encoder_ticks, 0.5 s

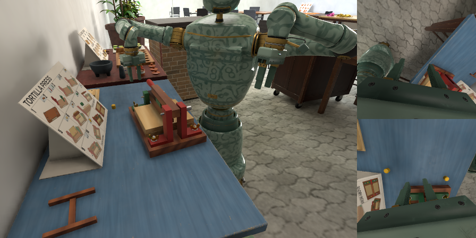R joints 137 65 -114 120 -110 107 133, 449 -303 141, 0 -1 -100, -90 43 0, 33. L joints 122 69 -82 122 144 -121 -13, 457 298 212, 19 -6 -98, 93 -32 20, 60. Torso joints 201. Base. Camera 1188 391 483, -73 -45 -51, -50 86 -3
3609,2787,751,3417,793,3270,3566,33,3437,2831,1120,3434,3682,668,1901,60,201,0,0,2048

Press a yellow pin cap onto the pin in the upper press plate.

3609,2787,751,3419,793,3270,3568,32,3438,2833,1120,3435,3682,668,1901,60,201,41,-4,2013
